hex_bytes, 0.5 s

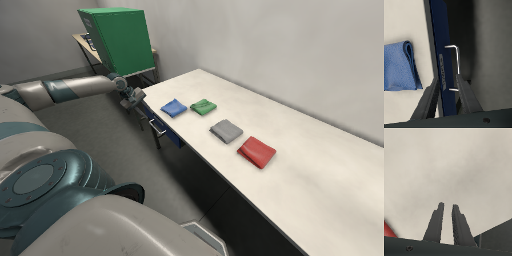R 593 364 107, 0 100 0, 6 0 -100, 18. L -276 520 624, 28 93 24, -67 36 -65, 36. Base. Head 32 46. Camera 1366, 0 72 69, 100 0 0

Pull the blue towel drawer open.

800800800800800800DC67F081E852800800800B7A800800800800800
